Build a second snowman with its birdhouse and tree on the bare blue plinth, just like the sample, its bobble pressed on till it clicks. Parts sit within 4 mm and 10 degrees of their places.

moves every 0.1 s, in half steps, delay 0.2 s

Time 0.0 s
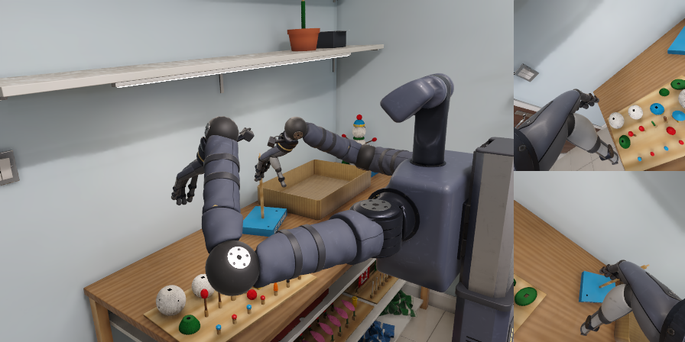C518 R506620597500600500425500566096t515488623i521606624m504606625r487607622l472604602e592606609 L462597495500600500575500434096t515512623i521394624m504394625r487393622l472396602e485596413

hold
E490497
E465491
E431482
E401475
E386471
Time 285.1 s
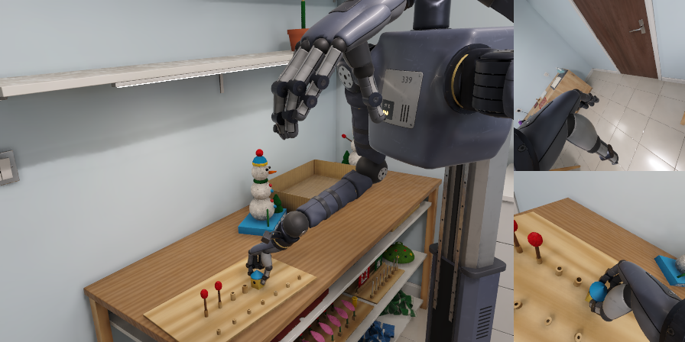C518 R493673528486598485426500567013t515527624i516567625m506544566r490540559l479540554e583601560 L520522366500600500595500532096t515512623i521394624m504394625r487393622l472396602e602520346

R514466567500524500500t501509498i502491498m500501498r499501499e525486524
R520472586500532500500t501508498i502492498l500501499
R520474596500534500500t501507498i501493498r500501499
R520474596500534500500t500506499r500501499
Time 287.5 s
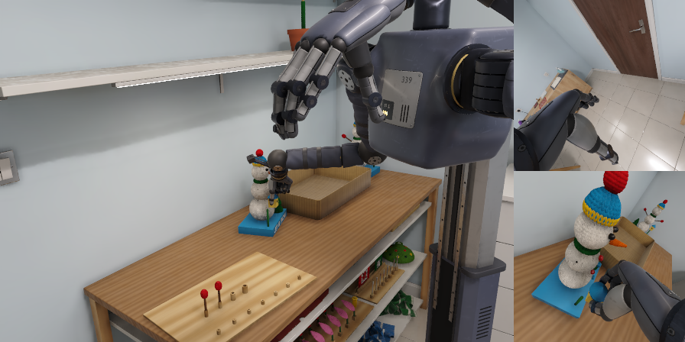C518 R508647620481598506531500595015t515526624i515567625m506544565r490542558l479541553e589591577 L520522366500600500595500533096t515512623i521394624m504394625r487393622l472396602e602520346

Rt501507499i501493498r499500500
Rt501508499i501491498m500500498r500501498l500500499
Rm500500497l500501498
Rt501509498r500501498
R498500501t500507498i500493498r500501498
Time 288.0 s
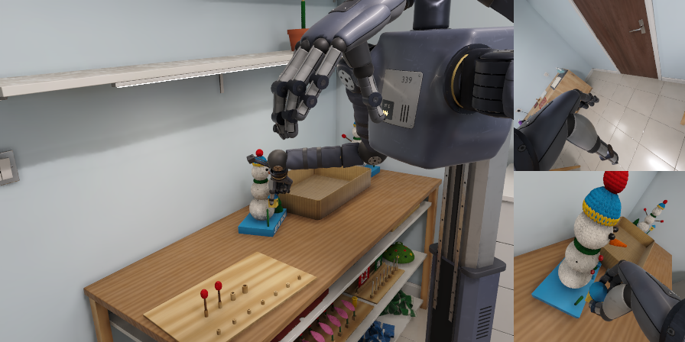C518 R508647620481598506531500595015t515526624i516567625m506544566r490542559l478541553e589591577 L520522366500600500595500532096t515512623i521394624m504394625r487393622l472396602e602520346

R481502499501502502500t500506499i500494499
R464504497t500505499m500500501r500499500
R470510498r500499501l501499501
R485516498t501504499i501495499
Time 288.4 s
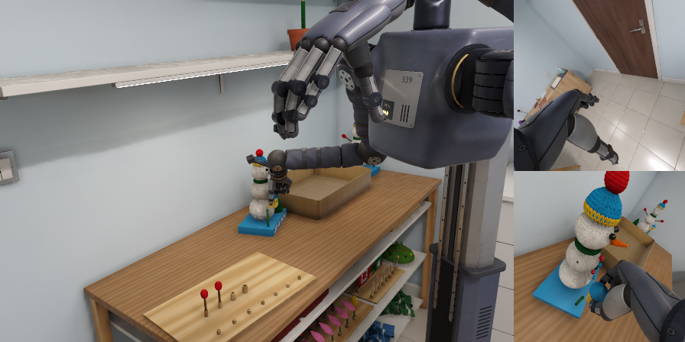C518 R507647620480598507532500595015t515526624i515567625m506544564r490543557l478542552e588592577 L520522366500600500595500532096t515512623i521394624m504394625r487393622l472396602e602520346

R496520499t501503499i501496499m500500502r500500502l501499502
R500518500t500502499i500497499m500500503r500500502
R502510499r500499502l500500502
Rt500507499i501494499
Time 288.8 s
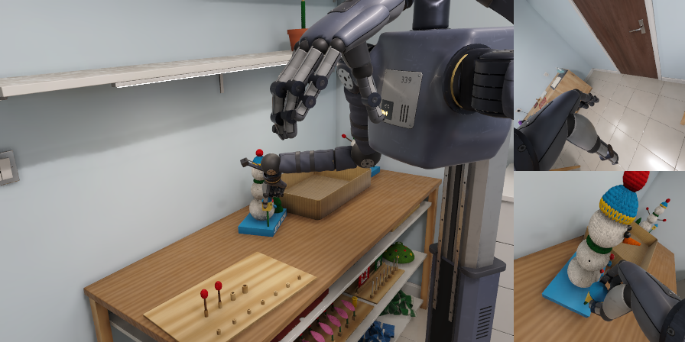C518 R503650620480598507532500595015t516526624i515567625m506544565r490542558l479541553e583593576 L520522366500600500595500532096t515512623i521394624m504394625r487393622l472396602e602520346

Rt501511498i502489498m500500499r500500499l500500499
Rt501513498i502487497m500500498r500501498l500501498
R501502502t500510498i501488497m500500497r500501497
R501506502t500508499i501491498l500501498
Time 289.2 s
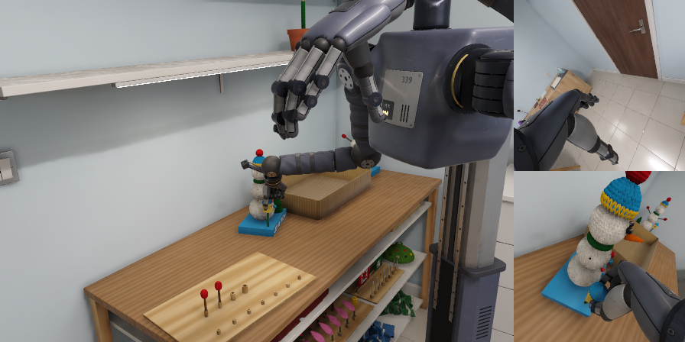C518 R503651620480598507532500595014t515526624i515567625m506544567r490541560l478541554e583594576 L520522366500600500595500532096t515512623i521394624m504394625r487393622l472396602e602520346

R500510500t500506499i501493499e499498504
R500512500t500504499i501495499l501500500
R500512500t500503499i500497499m500500501r500500501
R500508500t500501500i500499500l500500501
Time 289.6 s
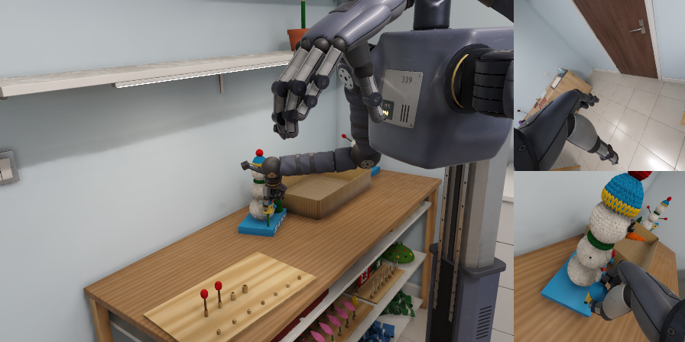C518 R503653620480598507532500595015t515526624i515567625m507544564r490542557l478542552e583593576 L520522366500600500595500533096t515512623i521394624m504394625r487393622l472396602e602520346

R500504500t500499500i500501500m500500499r500500499l499500500
Rt500498500i500502500m500500499r500500499
Rt500497500i500503500
Rt500496500i500504500
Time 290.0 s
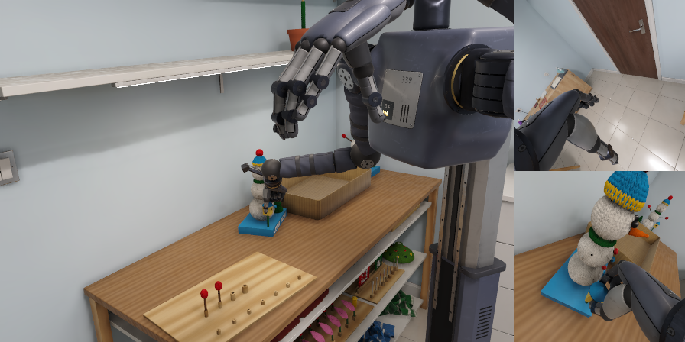C518 R503654620480598507532500595016t515525624i515568626m507544564r490542557l478542552e583594576 L520522366500600500595500533096t515512623i521394624m504394625r487393622l472396602e602520346

Rt500496500i500504500m500499505r500499504l501500501
Rm500500506l501498505
Rt500499500m500500506l501499503
Rm500500506r500498503l501498503
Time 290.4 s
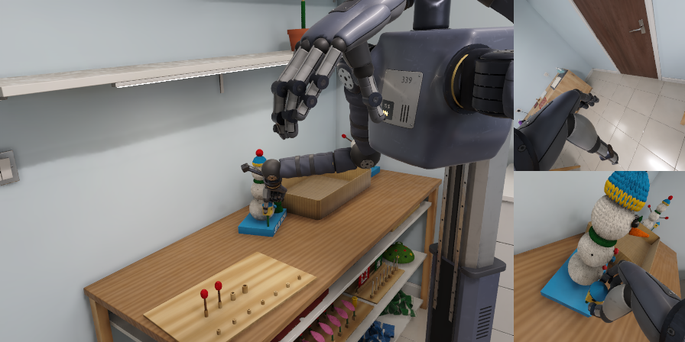C518 R503655620480598507532500595022t515521624i515572626m507544565r490542558l478542552e583594576 L520522366500600500595500532096t515512623i521394624m504394625r487393622l472396602e602521346

Rr500498503l501499503
Rr500499503
Rl500500502
Rr500500502
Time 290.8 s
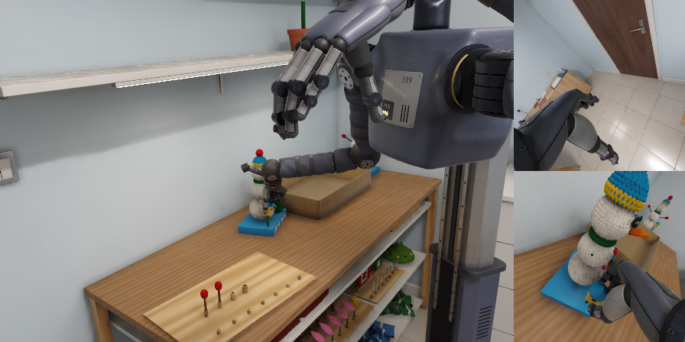C518 R503655620480598507532500595024t515520624i515573626m507543573r491539563l479539557e583594576 L520522366500600500595500532096t515512623i521394624m504394625r487393622l472396602e602521346

Rr500501501l500500501
Rt500497500i500504500r499501501
Rt500496500
hold
hold
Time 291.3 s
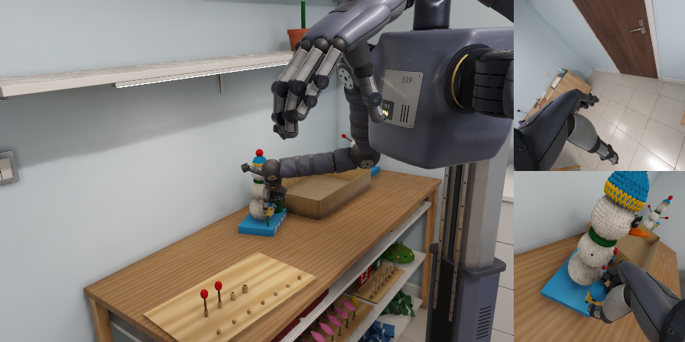C518 R503655620480598507532500595027t515518624i515576626m507543574r490540565l479539559e583594576 L520522366500600500595500532096t515512623i521394624m504394625r487393622l472396602e602521346

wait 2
R500496500
R504472499
R508444500t500506500i500495500
R510430497502498499500
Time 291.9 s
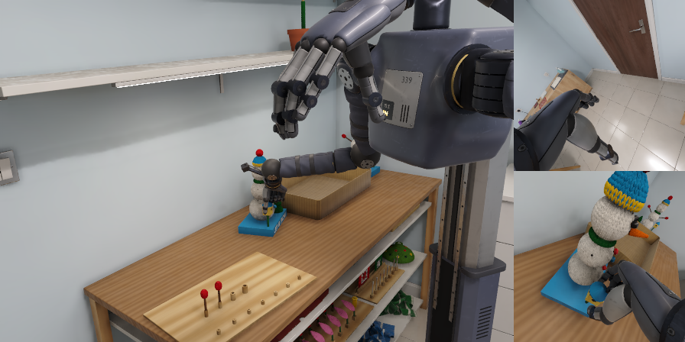C518 R503654620480598507532500595030t515516624i515577626m507543574r490540566l479539559e583594576 L520522366500600500595500532096t515512623i521394624m504394625r487393622l472396602e602521346

R505428488503496497500t500506500i500495500e514484519
R492434465505486488500t501508499i501492499
R480440443507476481500t500501500i500498500
R473442431511472478500t500499500
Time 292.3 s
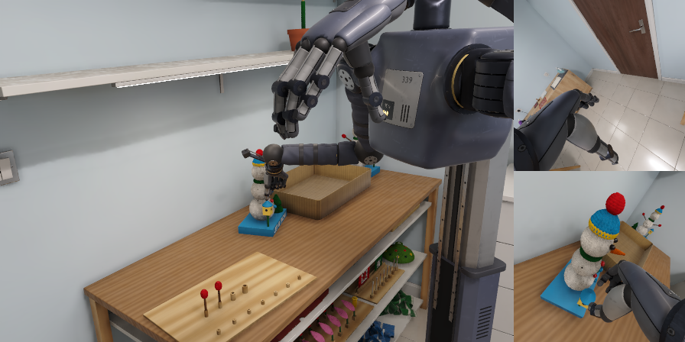C518 R504639618481598508530497595020t515522624i515572626m507543574r490540566l479539559e586591579 L520522366500600500595500532096t515512623i521394624m504394625r487393622l472396602e602520346

R472446427513470478500
R471456425511470478500e456492522
R472466423511470478500e450494520
R472478421511470478500e444498509
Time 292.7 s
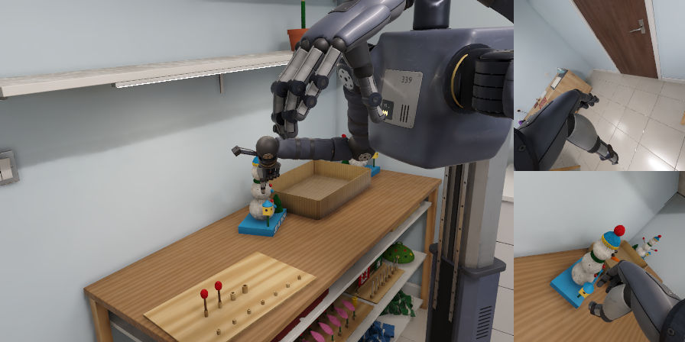C518 R499627603495599514508486599019t515523624i515570626m507543574r490540566l479539559e581589583 L520522366500600500595500533096t515512623i521394624m504394625r487393622l472396602e602520346

R469492417511470478500e442504499
R468506415511470478500e448524469
R470516413513470478500e461546434
R471522409513470478500e467548420
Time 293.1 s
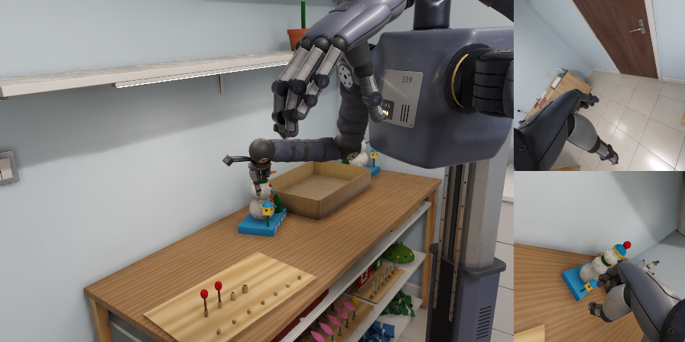C518 R493623586506597523483478596019t515523624i515570626m507543574r490540566l479539559e569589585 L520522366500600500595500532096t515512623i521394624m504394625r487393622l472396602e602520346

R471526409511470480500e466536429
R469528411511470480500e470530429
R470528413511470480500e474528420
R469528411511470478500e470520429
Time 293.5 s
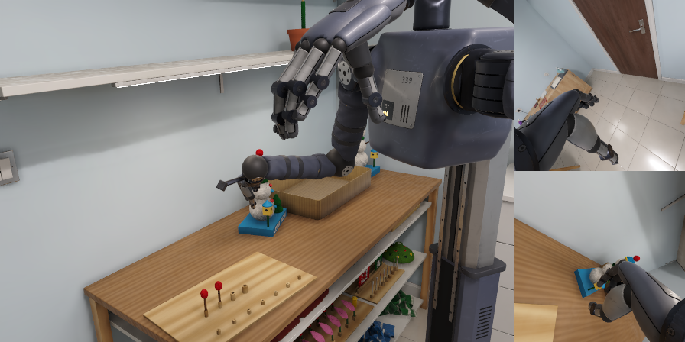C518 R487628567516593534459475587019t515523624i515570626m507543574r490540566l479539559e561598570 L520522366500600500595500533096t515512623i521394624m504394625r487393622l472396602e602521346

R471528410511470478500
R471528410513470480500
R471526410511470480500
R471526410511470480500
